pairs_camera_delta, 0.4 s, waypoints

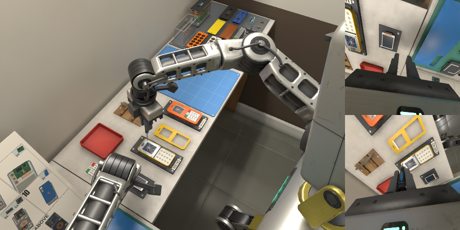R -80 28 794, -3 61 79, 61 64 -47, 16. L -138 209 716, -13 45 88, -47 75 -46, 20. Base. Camera 759, 3 -61 -79

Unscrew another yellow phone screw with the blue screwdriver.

R: position x=+0 y=+1 z=+2 rotation rx=+0.0 ry=+0.1 rz=+0.1 grip=-16 | L: position x=+0 y=+0 z=+0 | base forward=+0 left=+0 turn_left=+0.0
